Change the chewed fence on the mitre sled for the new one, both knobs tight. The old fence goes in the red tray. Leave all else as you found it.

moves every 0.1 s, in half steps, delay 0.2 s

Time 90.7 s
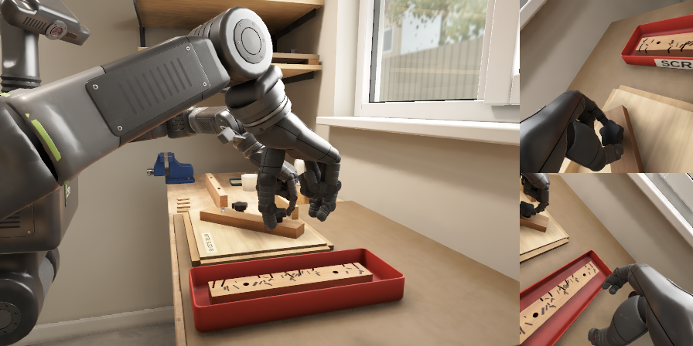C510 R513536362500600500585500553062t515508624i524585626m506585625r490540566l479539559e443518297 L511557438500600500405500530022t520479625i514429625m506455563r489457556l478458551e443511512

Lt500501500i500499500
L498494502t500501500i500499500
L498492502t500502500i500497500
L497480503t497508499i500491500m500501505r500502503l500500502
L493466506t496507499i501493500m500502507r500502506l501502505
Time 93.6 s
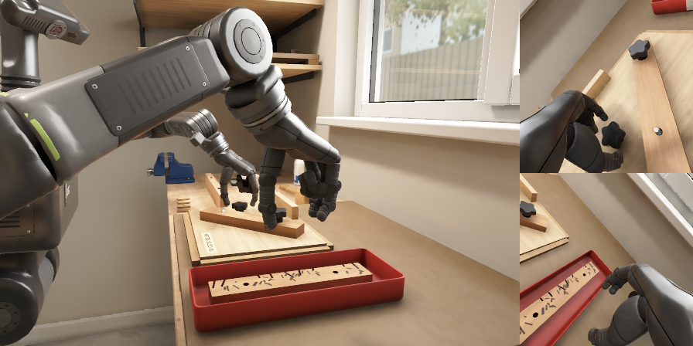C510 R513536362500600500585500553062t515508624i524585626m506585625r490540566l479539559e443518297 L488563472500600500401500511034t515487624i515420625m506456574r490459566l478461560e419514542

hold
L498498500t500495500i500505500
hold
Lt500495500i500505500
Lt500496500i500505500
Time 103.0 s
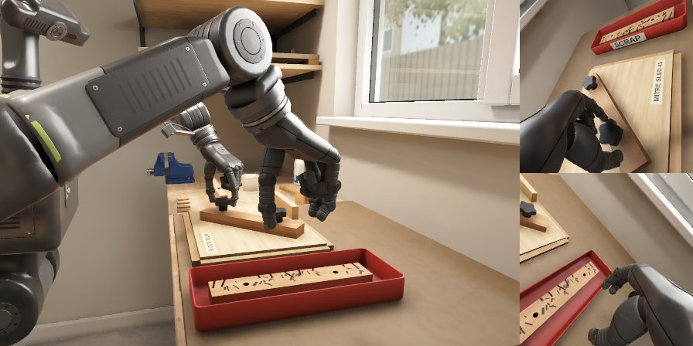C510 R513536362500600500585500553062t515508624i524585626m506585625r490540566l479539559e443518297 L478556457500600500418500557032t516486624i514421626m506457572r490459561l478461555e418499539

L468496503500494500500r500500502
L464498487500488500500i501502500r500500502l501500502
L459498482500486500500i502507500r500500502
L457498489500484500500i502510500r500500502
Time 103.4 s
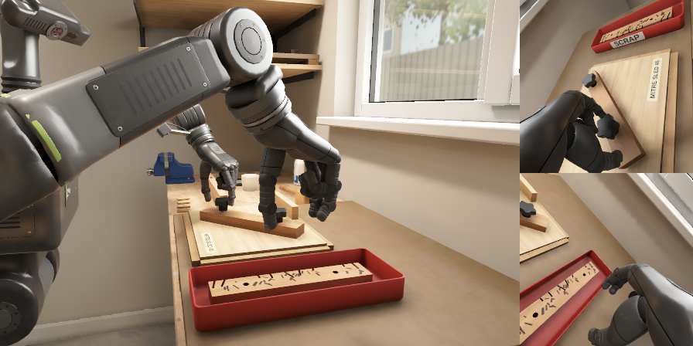C510 R513536362500600500585500553062t515508624i524585626m506585625r490540566l479539559e443518297 L474556457500600500415500553036t515486624i513413625m506457574r490459564l478461557e416497540

L460498505500484500500i501512499l500500501
L469500519500482500500i500512499l500500501
L482500531500482502500i500511499
L496500538500482502500i499507499
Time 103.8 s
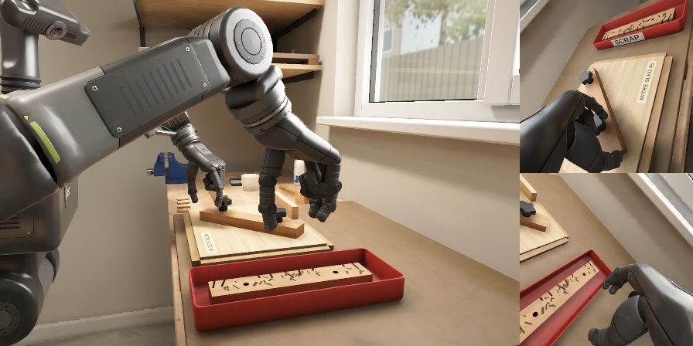C510 R513536362500600500585500553062t515508624i524585626m506585625r490540566l479539559e443518297 L467556456500600500410500544032t515486624i517421625m506457574r490459566l479461559e414496541

L512500536500482500500i498502500
L522500534500482500500i498497501
L530500524500482500500i498494501e503492495
L534500513500482500500i498490501
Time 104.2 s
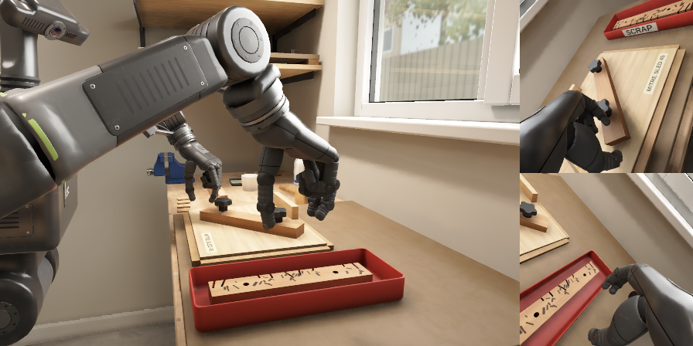C510 R513536362500600500585500553062t515508624i524585626m506585625r490540566l479539559e443518297 L467556463500600500406500533026t514485624i516432624m506457574r490459566l479461559e411496543

L534500497500482500500i498488501
L531500483500482500500i499487501
L522500469500484500500i499488500
L510500459500484500500i500492500
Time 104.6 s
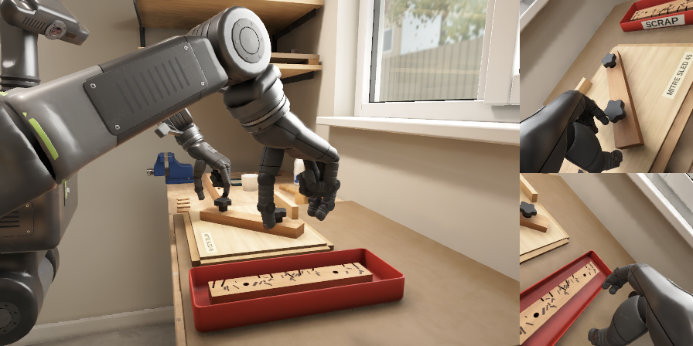C510 R513536362500600500585500553062t515508624i524585626m506585625r490540566l479539559e443518297 L474556464500600500402500521031t514485624i514423625m506457574r490459566l479461559e415495540

L496498454500484500500i501496500
L484498454500484500500i502500500
L475498462500484500500i503503501
L467498472500484500500i503506501
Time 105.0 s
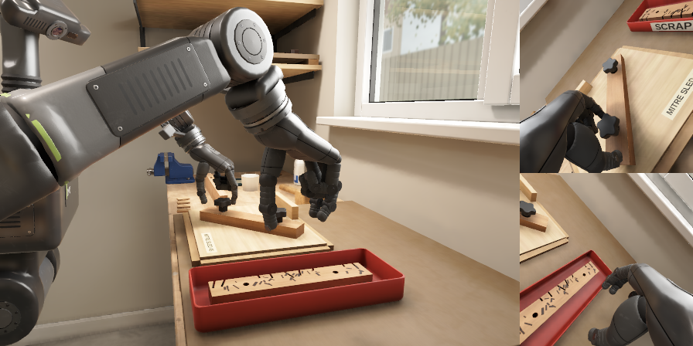C510 R513536362500600500585500553062t515508624i524585626m506585625r490540566l479539559e443518297 L474556454500600500400500508037t514486624i513412625m506457574r490459566l479461559e423492532

L464498485500484500500i502509501
L465500499500484500500i501511500e503482487
L471500517500484500500i500512500
L478500529500484500500i499511499
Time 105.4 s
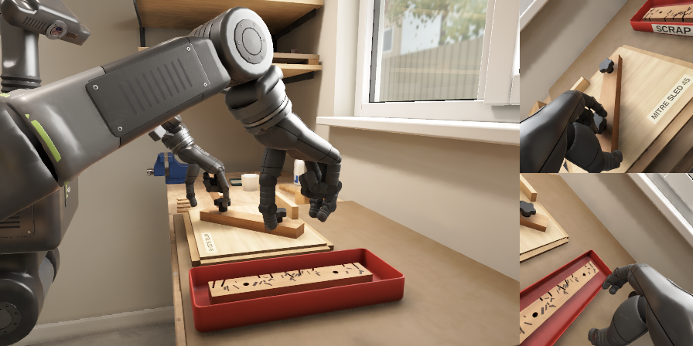C510 R513536361500600500585500553062t515508624i524585626m506585625r490540566l479539559e443518297 L468556451500600500400500498034t515486624i518417626m506457574r490459566l479461559e426490528

L491500541500482502500i498508499
L502500545500480502500i498501500
L517502539500480502500i497496500
L527502529500480500500i497492501
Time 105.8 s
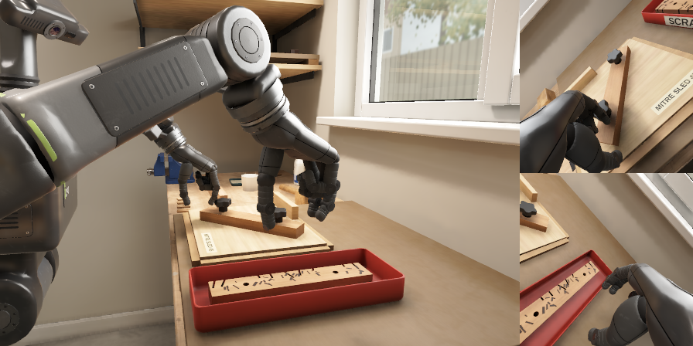C510 R512536362500600500585500553062t515508624i524585626m506585625r490540566l479539559e443518297 L466556457500600500401500488027t514486624i517431625m506457574r490459566l479461559e423489530

L532502514502482500500i497490501
L534500497500484500500i498488501
L533500483500484500500i499489500
L528500469500484500500i500491500
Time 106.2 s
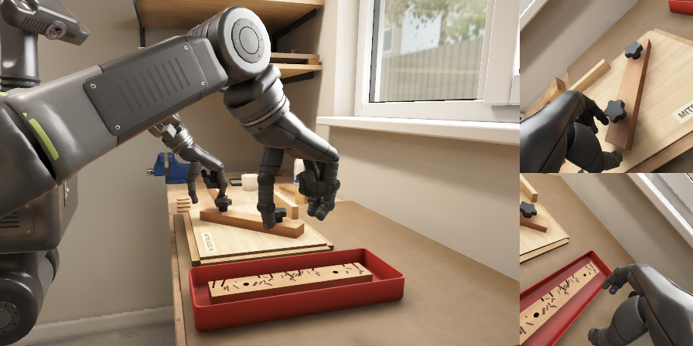C510 R513536362500600500585500553062t515508624i524585626m506585625r490540566l479539559e443518297 L471556461500600500403500476030t514485624i514425625m506457574r490459566l479461559e424489529

L518500459500484500500e539488444
L506498454500484500500i502500500
L495498456500484500500i503503500
L485498460500484500500i503506500
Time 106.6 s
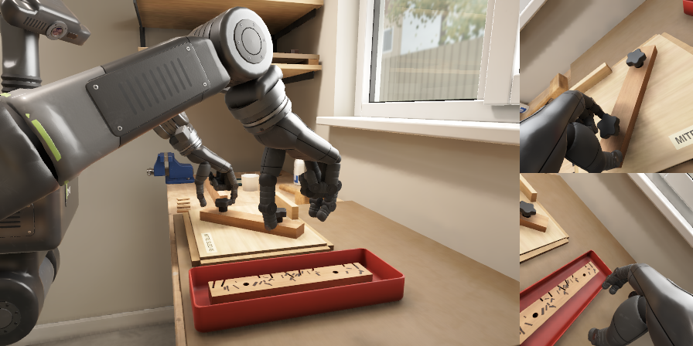C510 R513536362500600500585500553062t515508624i524585626m506585625r490540566l479539559e443518297 L475556454500600500406500465036t514486624i513413625m506457574r490459566l479461559e431488519

L476498473500484500500i502509500
L468498484500484500500i501511500
L466498501500484500500i500512500
L467500515500482500500i499511500
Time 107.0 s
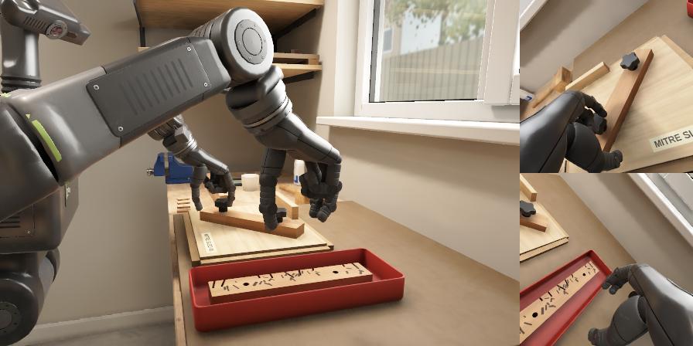C510 R513536362500600500585500553062t515508624i524585626m506585625r490540566l479539559e443518297 L472556447500600500411500454034t515486624i518417625m506457574r490459566l479461559e436486512

L474500532500482500500i497507500
L482500541500480500500i498500500
L497500542500480500500i497495501
L510502537500482502500i497492501
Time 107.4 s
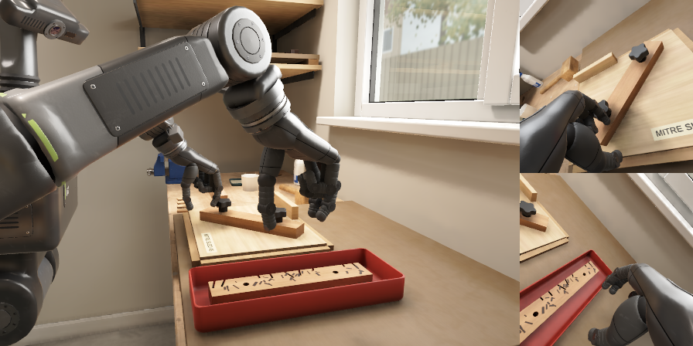C510 R513536362500600500585500553062t515508624i524585626m506585625r490540566l479539559e443518297 L467556452500600500417500444027t514485624i516431625m506457574r490459566l479461559e434486513

L522502528500482502500i497490501
L530502516500482500500i498488500
L537500500500482500500i500489500e513500477
L538500486500484500500i500491500e519498465
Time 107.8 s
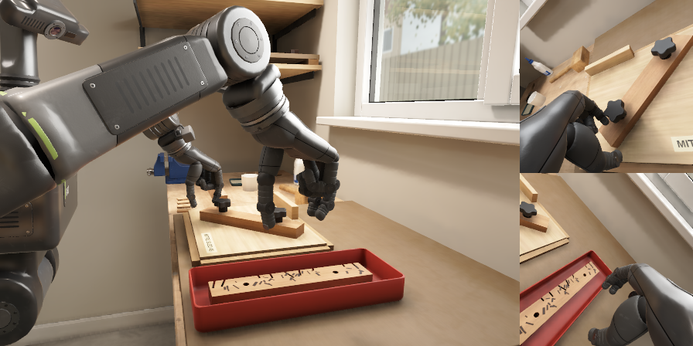C510 R513536362500600500585500553062t515508624i524585626m506585625r490540566l479539559e443518297 L470556457500600500424500435030t514485624i514425625m506457574r490459566l479461559e434486515

L535498472500484500500i501495500
L529498465500484500500i502500500
L518498459500484500500i503503500
L505498458500484498500i503507501
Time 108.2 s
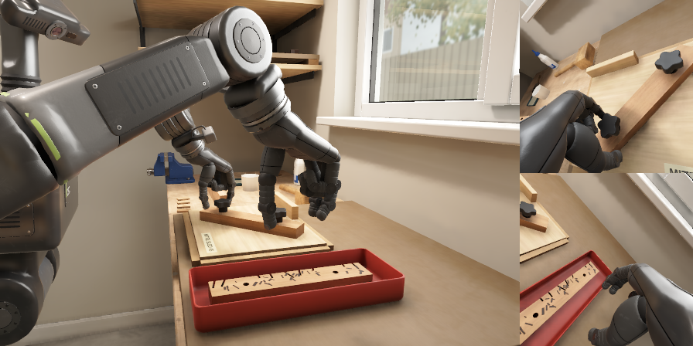C510 R513536362500600500585500553062t515508624i524585626m506585625r490540566l479539559e443518297 L478557452499600500433500426036t514486624i513412625m506457574r490459566l479461559e438487507

L492498463500484498500i502509501
L480500474498484500500i501510500
L470500486498484500500i500511500
L463500500500484500500i499510499
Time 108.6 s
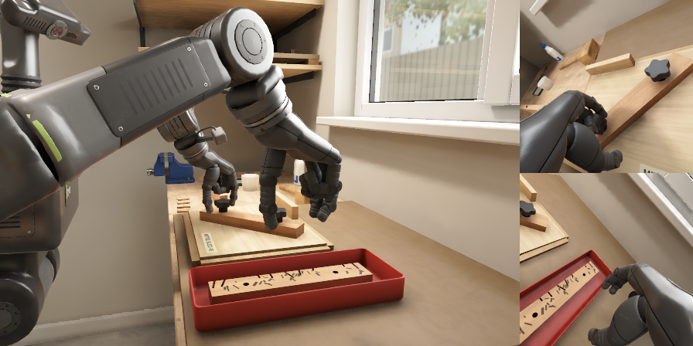C510 R513536362500600500585500553062t515508624i524585626m506585625r490540566l479539559e443518297 L477557445500600500442500419034t515486624i517417626m506457574r490459566l479461559e442487499

L462500514500482500500
L465500526500482502500i497501500e490482502
L477500536500482502500i497495501e482468504
L490500539500482500500i497492501e484474503
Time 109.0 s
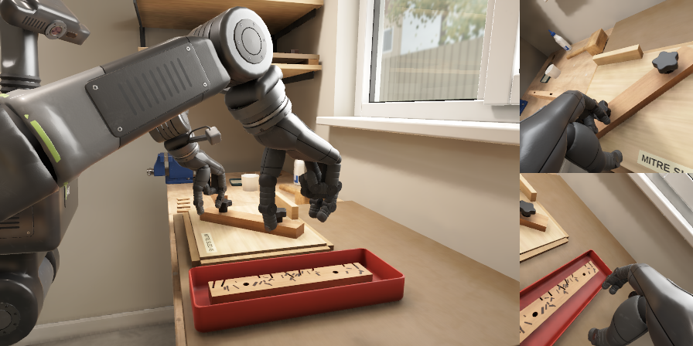C510 R513536362500600500585500553062t515508624i524585626m506585625r490540566l479539559e443518297 L471556446500600500450500414027t514486624i517431624m506457574r490459566l479461559e441486498

L506500536500480500500i498489501
L520500528500482500500i498488500
L532502517500482500500i499489500
L541500508500484500500i500491500
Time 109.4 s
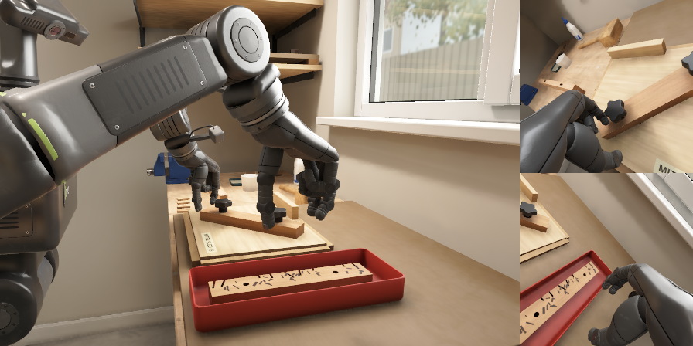C510 R513536362500600500585500553062t515508624i524585626m506585625r490540566l479539559e443518297 L471556453500600500461500408030t514485624i514425625m506457574r490459566l479461559e439483500

L544500495500484500500i501495500
L542500485500484500500i502499500e520522471
L521500504i503503501e507508492
L498500529i503506501e490494521
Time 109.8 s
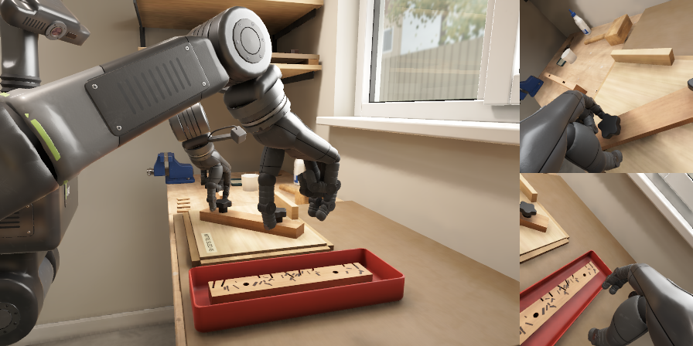C510 R513536362500600500585500553062t515508624i524585626m506585625r490540566l479539559e443518297 L479557452499600500473500404036t514486624i513413625m506457574r490459566l479461559e441486496

L489498533i502507500
L492498518i500504500
hold
Li499501500
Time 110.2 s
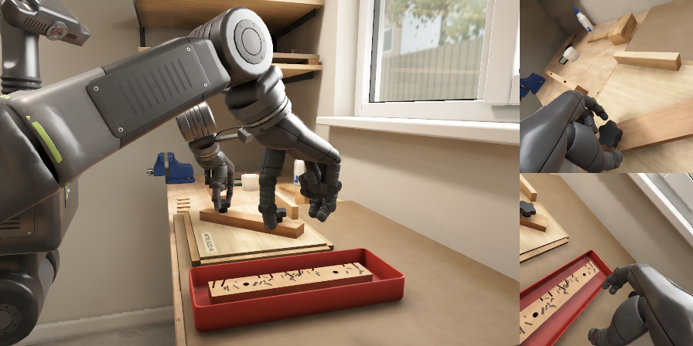C510 R513536362500600500585500553062t515508624i524585626m506585625r490540566l479539559e443518297 L479557457500600500473500404032t514486624i516420625m506457574r490459566l479461559e440485500

hold
hold
Lt501498500i500502500
Lt500495500i500505500
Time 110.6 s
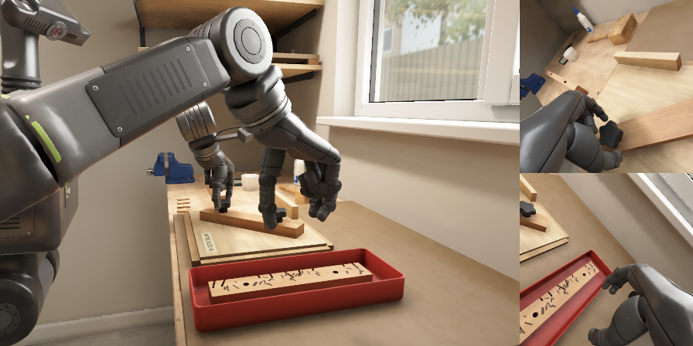C510 R513536362500600500585500553062t515508624i524585626m506585625r490540566l479539559e443518297 L479557457500600500473500404032t514485624i515421625m506457574r490459566l479461559e440485500

Lt500495500i500505500
Lt500496500i500505500
Lt500501500i500505500
Li500505500
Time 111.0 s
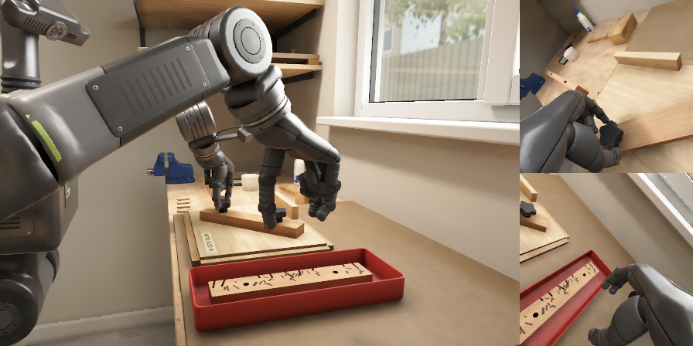C510 R513536362500600500585500553062t515508624i524585626m506585625r490540566l479539559e443518297 L479557457500600500473500404025t515482625i515427625m506457574r490459566l479461559e440485500

Lt500499500i500501500
Lt501488498i501510498m500500499r500500499l500500499
Lt502477495i503521494m500500497r500500497l500500497
Lt503469491i504529490l501500497
L498498502500502500500m500500497r500500497
L498498502498528500500t502470491i504529490m500500497r500500497l501499498
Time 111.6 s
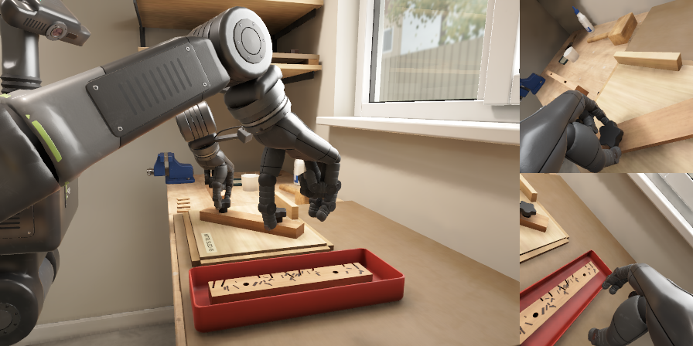C510 R513536362500600500585500553062t515508624i524585626m506585625r490540566l479539559e443518297 L479557457500600500473500404021t515479624i515430625m506456571r490459563l479461557e440485500

L498498502498562500500t503470491m500500497l501499498
L498498502500582498500m500500497r500500497l500500498
L498498502500586498500t502470491m500500497l500500498e469492556
L498498502500584500500m500500497r500499497l500500498
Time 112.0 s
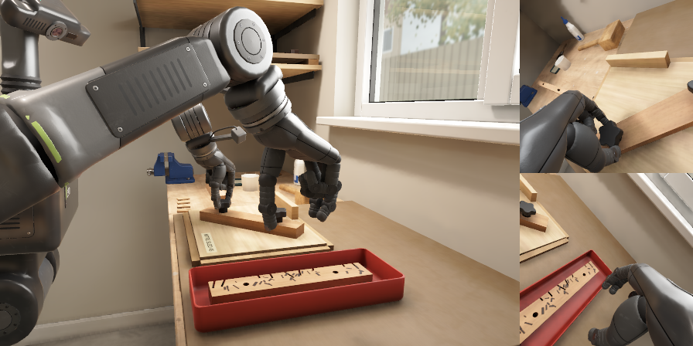C510 R513536362500600500585500553062t515508624i524585626m506585625r490540566l479539559e443518297 L479557457499600500448500415021t515479624i514430625m506456568r490459561l479460555e437484507

L500498502500584500500
L500498502500586500500m500499498l500499498
L498498502500586500500t501472492i505527491m500499498r499499498e457520573
L498498502500586500500t500476494i504522493
